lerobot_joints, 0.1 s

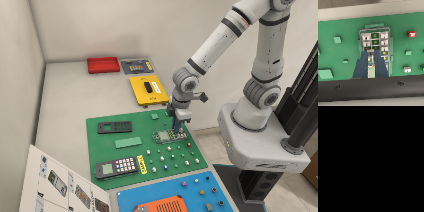R joints -21 13 131 0 36 3, 412 131 34, 0 0 -100, -31 95 0, 11. Torso joints 436. Camera 533 767 645, -5 -78 -62, -100 -1 9
{"j1.pos": -20.5, "j2.pos": 13.0, "j3.pos": 131.0, "j4.pos": -0.3, "j5.pos": 35.7, "j6.pos": 3.0, "grip.pos": 10, "t1.pos": 436.2}

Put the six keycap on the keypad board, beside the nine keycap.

{"j1.pos": -19.7, "j2.pos": 13.5, "j3.pos": 131.5, "j4.pos": -0.8, "j5.pos": 34.9, "j6.pos": 2.6, "grip.pos": 9, "t1.pos": 436.1}
